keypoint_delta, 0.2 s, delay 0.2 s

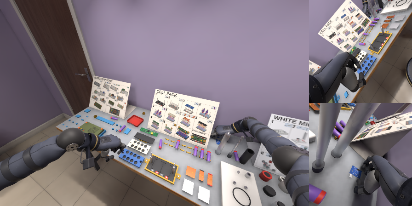R 431 629 472, -2 100 5, -95 -3 32, 22, tips 16 21 106, 17 72 108, 6 44 74, -10 40 65, -21 39 59. L -180 491 282, 0 100 0, -76 0 -64, 6, tips 18 -31 106, 18 -62 107, 6 -43 74, -10 -40 66, -21 -39 60. Base. Head 0 34. Camera 1405, 0 56 83, 100 0 0

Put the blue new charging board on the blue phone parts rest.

R500503500486500505515501495t501511500i501488500m500500500r500500500l500500500 L501500501496500496502500502t500500500i500500500m500500500r500500500l500500500 B500500500
